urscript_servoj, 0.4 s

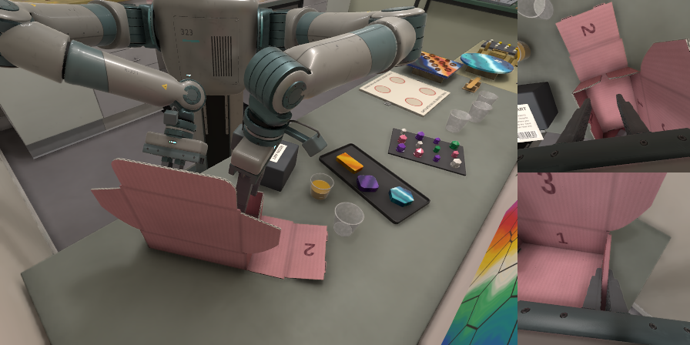R joints 107 17 -115 124 55 -91 128, 617 -82 36, 68 -21 -70, -29 -96 1, 9. L joints 107 26 -100 83 -68 84 -60, 659 98 115, -5 -14 -99, 90 -44 2, 52. Torso joints 558. Base. Camera 1047 75 550, -73 8 -68, 7 100 5
servoj([1.8701, 0.2901, -2.0099, 2.1663, 0.9605, -1.5889, 2.2391]) # right
rq_move(238) # right
servoj([1.8709, 0.4473, -1.7419, 1.4526, -1.1795, 1.4737, -1.0547]) # left
rq_move(151) # left
set_torso([0.558])
set_base([0.000, 0.000, 0.0000])

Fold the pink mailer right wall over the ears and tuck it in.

servoj([1.8675, 0.2919, -2.0072, 2.1646, 0.9623, -1.5832, 2.2388]) # right
rq_move(247) # right
servoj([1.8818, 0.2236, -1.6973, 1.4372, -1.2213, 1.5298, -1.4603]) # left
rq_move(255) # left
set_base([0.000, 0.000, 0.0002])
